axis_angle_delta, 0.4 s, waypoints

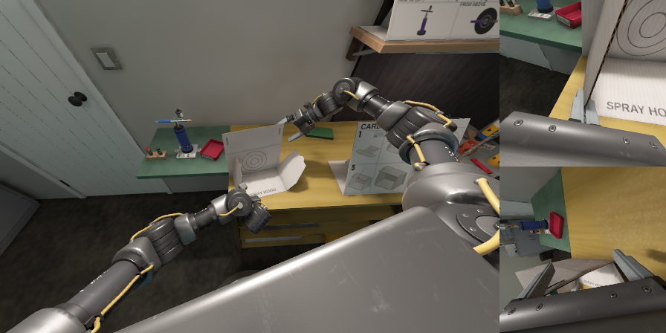R 617 -362 985, 27 64 -71, -5 -73 -68, 109. L 466 -96 837, 78 7 -62, -7 -98 -20, 1. Base. Camera 120 -25 1476, 59 -21 -78, -33 -94 0

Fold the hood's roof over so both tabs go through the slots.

right position: -7.7 0.0 2.4; rotation: -0.94 -0.27 -0.23 12.2; gripper: 10.9
left position: 0.0 0.4 -0.6; rotation: -0.99 0.14 -0.01 10.9; gripper: 0.0
base: 0.0 0.0 0.0
